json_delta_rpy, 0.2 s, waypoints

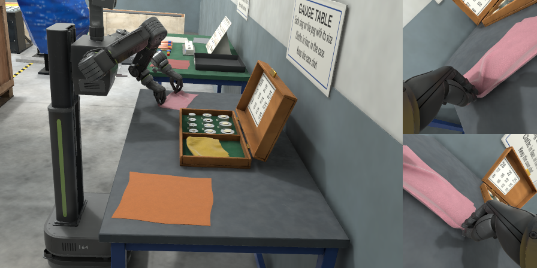R 349 62 20, 15 -6 -99, 93 -34 16, 0, tips 12 30 105, 21 40 105, 5 43 106, -8 36 47, -18 35 42. L 428 277 20, 14 -5 -99, -93 33 -15, 0, tips 12 -32 105, 21 -39 105, 5 -41 104, -8 -36 47, -18 -35 42. Base. Camera 415 -1944 703, 7 92 -39, 100 -5 7

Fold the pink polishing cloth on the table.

{"right": {"position": {"x": 0.1, "y": -0.1, "z": 0.0}, "thumb": {"thumb_x": 2.0, "thumb_y": 14.5, "thumb_z": -6.5}, "index": {"index_x": -2.0, "index_y": 0.5, "index_z": -1.5}, "middle": {"middle_x": -0.5, "middle_y": -1.0, "middle_z": -3.5}, "ring": {"ring_x": 0.0, "ring_y": -0.5, "ring_z": 3.0}, "little": {"little_x": 0.0, "little_y": -0.5, "little_z": 1.5}}, "left": {"position": {"x": 0.0, "y": 0.1, "z": -0.1}, "thumb": {"thumb_x": 2.0, "thumb_y": -11.0, "thumb_z": -5.5}, "index": {"index_x": -1.1, "index_y": -1.0, "index_z": -0.5}, "middle": {"middle_x": -0.5, "middle_y": -1.0, "middle_z": -2.0}, "ring": {"ring_x": 0.0, "ring_y": 0.5, "ring_z": 2.0}, "little": {"little_x": 0.0, "little_y": 0.5, "little_z": 1.5}}}
